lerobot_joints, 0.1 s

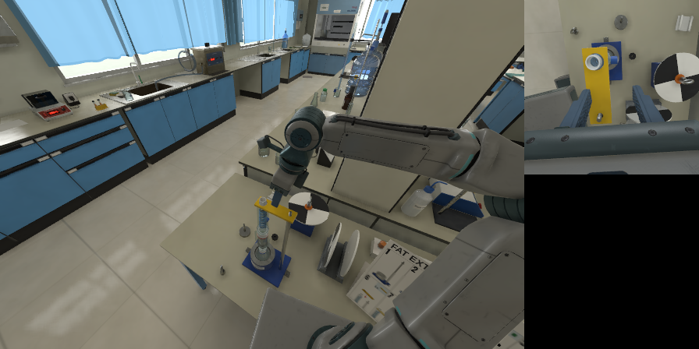R joints 41 45 116 116 -40 79 4, 337 241 457, 3 17 -98, 99 -16 1, 56. Torso joints 564. Base. Camera 2 178 842, 70 25 -67, 34 -94 0
{"j1.pos": 41.5, "j2.pos": 44.7, "j3.pos": 116.5, "j4.pos": 115.7, "j5.pos": -40.0, "j6.pos": 78.5, "j7.pos": 3.9, "grip.pos": 51, "t1.pos": 564.4, "forward.pos": 0.0, "left.pos": 0.0, "turn_left.pos": 0.0}

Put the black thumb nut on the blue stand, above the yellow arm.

{"j1.pos": 38.1, "j2.pos": 48.0, "j3.pos": 110.2, "j4.pos": 110.6, "j5.pos": -44.1, "j6.pos": 81.3, "j7.pos": -3.0, "grip.pos": 51, "t1.pos": 564.4, "forward.pos": 0.0, "left.pos": 0.0, "turn_left.pos": 0.0}
